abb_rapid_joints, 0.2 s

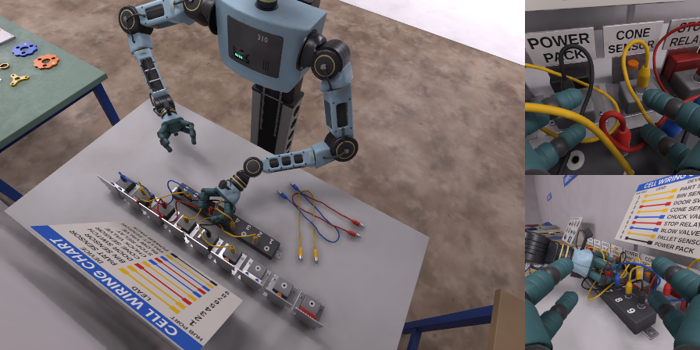R joints 43 68 -100 112 51 44 86, 398 -110 155, 53 84 9, 85 -53 0, 70, tips 19 -43 129, 19 43 129, -19 43 129, -19 -43 129. L joints 11 34 -50 103 148 36 -20, 541 103 66, 90 -23 -37, -25 -97 0, 47, tips 19 32 116, 19 -32 116, -19 -32 116, -19 34 117. Torso joints 770. Base. Camera 807 419 930, -49 -24 -84, -52 85 6
T_ROB_R: MoveAbsJ [43.0,68.5,-99.6,111.6,50.7,44.4,86.4], vmax, fine, tool0;
T_ROB_R: g_MoveTo 69.8;
T_ROB_R: Set_thumb [18.5,-42.8,129.0];
T_ROB_R: Set_index [18.6,43.2,129.1];
T_ROB_R: Set_middle [-18.6,43.1,128.7];
T_ROB_R: Set_ring [-18.6,-42.9,128.8];
T_ROB_L: MoveAbsJ [10.9,33.8,-50.4,102.7,147.7,36.4,-19.5], vmax, fine, tool0;
T_ROB_L: g_MoveTo 47.3;
T_ROB_L: Set_thumb [18.6,31.7,115.5];
T_ROB_L: Set_index [18.6,-31.8,115.5];
T_ROB_L: Set_middle [-18.6,-32.2,115.6];
T_ROB_L: Set_ring [-18.6,34.1,117.0];
Set_torso [770.3];
Set_base [0.0,0.0,0.0];

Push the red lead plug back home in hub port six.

T_ROB_R: MoveAbsJ [43.0,68.5,-99.6,111.5,50.7,44.5,86.4], vmax, fine, tool0;
T_ROB_R: g_MoveTo 69.7;
T_ROB_R: Set_thumb [18.6,-42.7,128.4];
T_ROB_R: Set_index [18.6,42.4,129.1];
T_ROB_R: Set_middle [-18.6,42.8,128.5];
T_ROB_R: Set_ring [-18.6,-42.6,128.6];
T_ROB_L: MoveAbsJ [10.9,33.5,-50.5,102.5,147.5,36.4,-19.5], vmax, fine, tool0;
T_ROB_L: g_MoveTo 47.9;
T_ROB_L: Set_index [18.6,-32.5,115.9];
T_ROB_L: Set_middle [-18.6,-33.8,115.6];
T_ROB_L: Set_ring [-18.6,35.9,116.4];
